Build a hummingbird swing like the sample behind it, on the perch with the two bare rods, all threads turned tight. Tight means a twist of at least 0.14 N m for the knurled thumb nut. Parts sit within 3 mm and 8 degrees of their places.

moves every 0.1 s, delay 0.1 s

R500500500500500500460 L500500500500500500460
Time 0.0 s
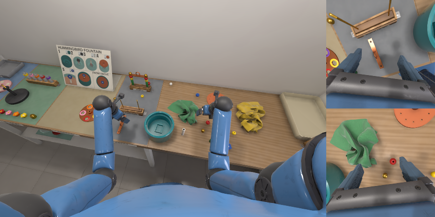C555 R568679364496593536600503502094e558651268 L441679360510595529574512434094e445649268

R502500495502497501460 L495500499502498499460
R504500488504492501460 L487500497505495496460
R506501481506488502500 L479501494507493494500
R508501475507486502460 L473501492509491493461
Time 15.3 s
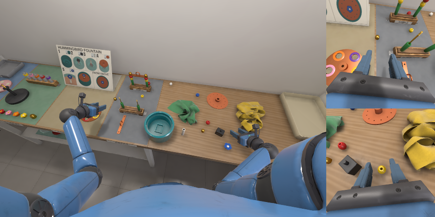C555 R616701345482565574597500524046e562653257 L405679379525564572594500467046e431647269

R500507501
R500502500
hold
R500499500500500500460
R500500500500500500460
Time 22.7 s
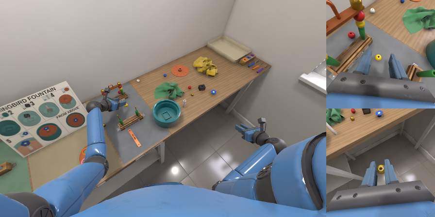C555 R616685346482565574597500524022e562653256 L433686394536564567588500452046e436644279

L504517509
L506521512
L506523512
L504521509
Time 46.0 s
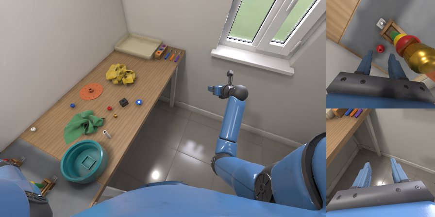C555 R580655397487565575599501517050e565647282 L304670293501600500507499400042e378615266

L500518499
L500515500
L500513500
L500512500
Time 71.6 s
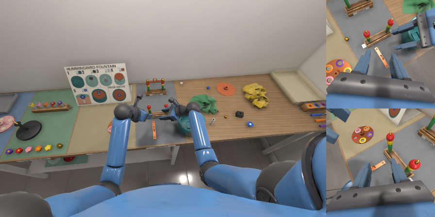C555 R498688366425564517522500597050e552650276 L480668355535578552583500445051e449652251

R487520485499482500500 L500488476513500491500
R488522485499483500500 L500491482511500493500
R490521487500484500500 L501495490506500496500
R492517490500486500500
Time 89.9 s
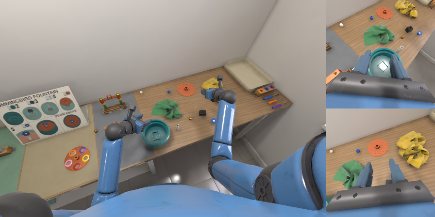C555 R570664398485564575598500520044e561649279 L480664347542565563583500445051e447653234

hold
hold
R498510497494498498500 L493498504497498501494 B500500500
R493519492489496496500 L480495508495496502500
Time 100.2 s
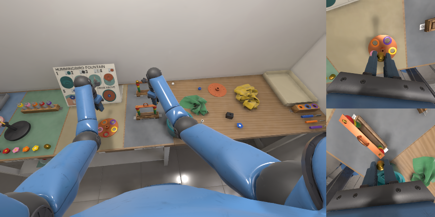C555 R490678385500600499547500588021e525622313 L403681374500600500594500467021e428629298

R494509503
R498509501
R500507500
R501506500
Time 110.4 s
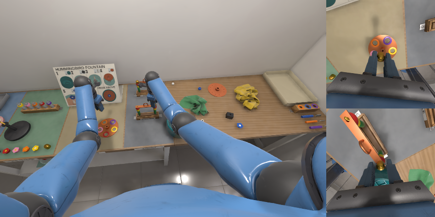C555 R488685386500600500510500600033e524620315 L403682374500600500594500467021e428629298

R500500499500448501500
R501499500500449500500
R500500500500449500500
R500500500500449500500
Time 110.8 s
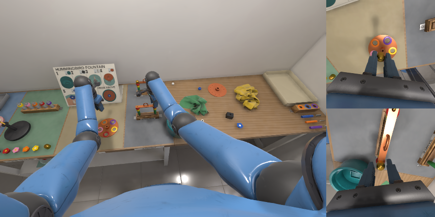C555 R488685386500600500437500577033e524620315 L403681374500600500594500467021e428629298

R500499500501448500500
R500499499501448500500
R500500499500449500500
R500500500500449500500
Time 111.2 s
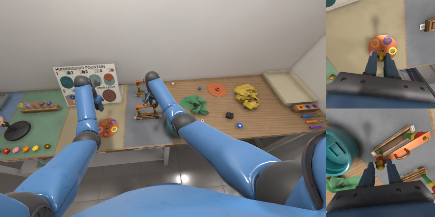C555 R488685386500600500400500510033e524621314 L403682374500600500594500467021e428629298

R500499500500449500500
R500499500500449500500
R500499500500449500500
R501500500500449500500
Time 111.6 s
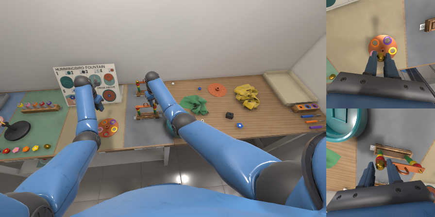C555 R488685386500600500422500437033e524620314 L403682374500600500594500467021e428629298

R501500499500449500500
R500499499500449500500
R500499500500448500500
R500500500500448500500
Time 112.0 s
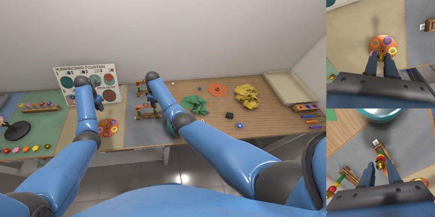C555 R488685386500600500490499401033e524620315 L403681374500600500594500467021e428629298

R500500500500449500500
R500500499501449500500
R500500499501449500500
R500500499500449500500
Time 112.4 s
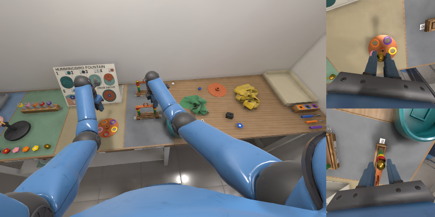C555 R488685386500600500563500422033e524621314 L403682374500600500594500467021e428629298

R500499500500449500500
R500499500500449500500
R500499500500449500500
R500499500500452501500
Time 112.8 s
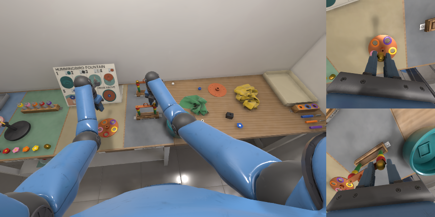C555 R488685386500600500599500490033e524620314 L403681374500600500594500467021e428629298

R501500500500470500500
R501500500500490500500
hold
R500499499500500500468
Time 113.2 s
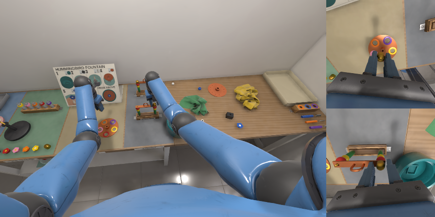C555 R488685386500600500597500526033e524620315 L403682374500600500594500467021e428629298

hold
hold
R500500500
hold
hold
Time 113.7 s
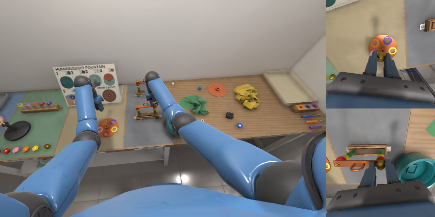C555 R488685386500600500597500526021e524620315 L403682374500600500594500467021e428629298

hold
hold
R500500500500522500500
R500500500500544500500
R500500500500551500500
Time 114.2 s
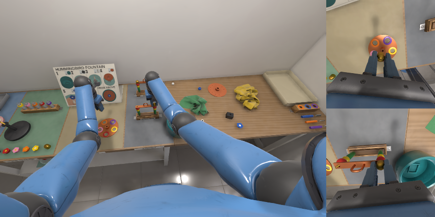C555 R488685386500600500600500503021e524620315 L403681374500600500594500467021e428629298

R500500500500551500500
R500500500500551500500
R500500500500551500500
R500500500500552500500
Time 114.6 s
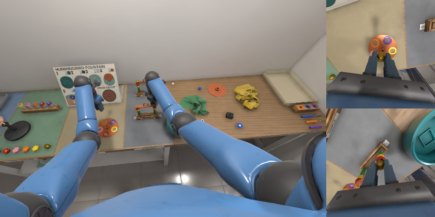C555 R488685386500600500573500432021e524620315 L403681374500600500594500467021e428629298

R500500500500552500500
R500500500500551500500
R500500500500551500500
R500500499500551500500
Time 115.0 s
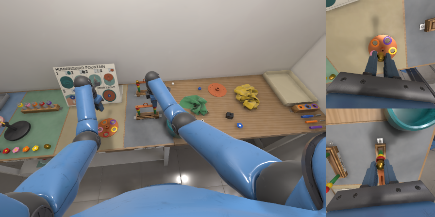C555 R488685386500600500503500400021e524620315 L403681374500600500594500467021e428629298

R500500499500551500500
R500500500500551500500
R500500500500552500500
R500500500500552500500
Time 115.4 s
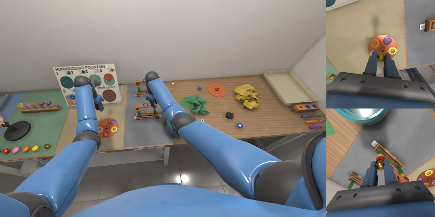C555 R488685386500600500432500427021e524620314 L403681374500600500594500467021e428629298

R500500500500551500500
R500500500500551500500
R500500499500551500500
R500500499500551501500
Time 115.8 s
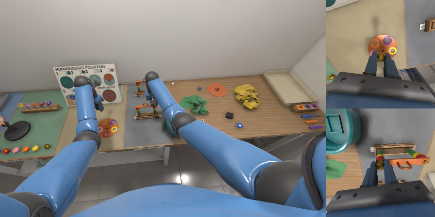C555 R488685386500600500400500496021e524620314 L403681374500600500594500467021e428629298

R500500500500551501500
R500500500500552500500
R500500500500552500500
R500500500500551500500
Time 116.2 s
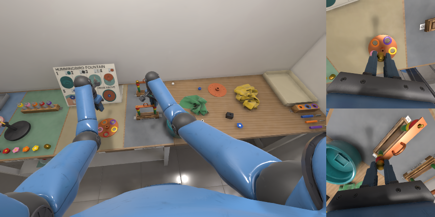C555 R488685386500600500427500568021e524620315 L403681374500600500594500467021e428629298

R500500500500551500500
R500500500500551500500
R500500500500551500500
R500500500500551500500
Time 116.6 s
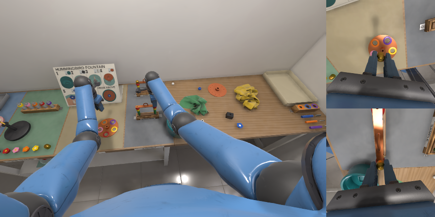C555 R488685386500600500496500600021e524620315 L403681374500600500594500467021e428629298

R500500499501552500500
R500500499501552500500
R500500500500548500512
R500500500500529500500
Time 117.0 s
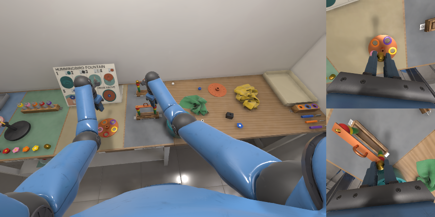C555 R488685386500600500568500574021e524620315 L403681374500600500594500467021e428629298

R500500500500510500500
hold
R500499500500496500500
R500499500500478500500
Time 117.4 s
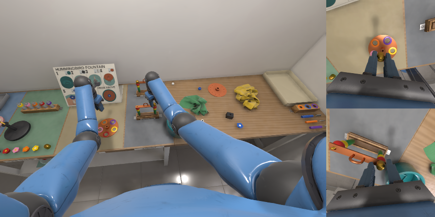C555 R488685386500600500579500562033e524620314 L403682374500600500594500467021e428629298

R500499500500459500500
R500500499500450500500
R500500499500449500500
R500500500500449500500
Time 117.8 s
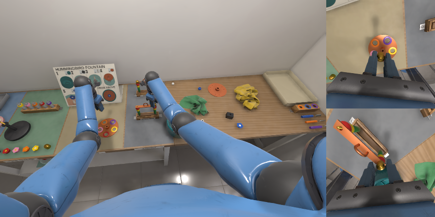C555 R488685386500600500529500596033e524620315 L403681374500600500594500467021e428629298

R500499500500449501500
R501499500500449501500
R501500499500449500500
R500500499501449500500
